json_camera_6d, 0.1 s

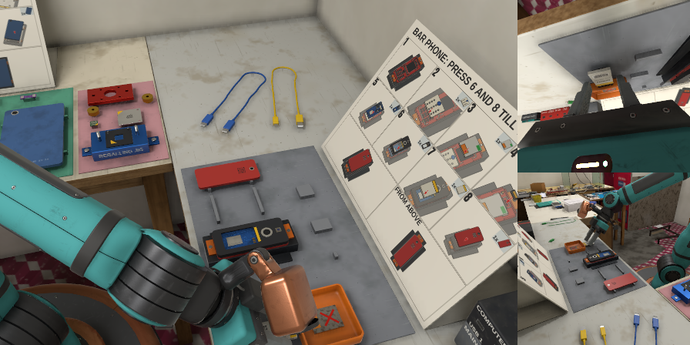R 23 214 674, 60 45 67, -26 -67 69, 46. Camera 649, 1 -72 -69
{"arm": {"position": [0.023, 0.214, 0.674], "rotation": [-0.759, 0.586, 0.284, -0.262, -0.674, 0.691], "gripper": 0.046}}

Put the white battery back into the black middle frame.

{"arm": {"position": [0.023, 0.214, 0.674], "rotation": [-0.759, 0.586, 0.284, -0.262, -0.674, 0.691], "gripper": 0.027}}
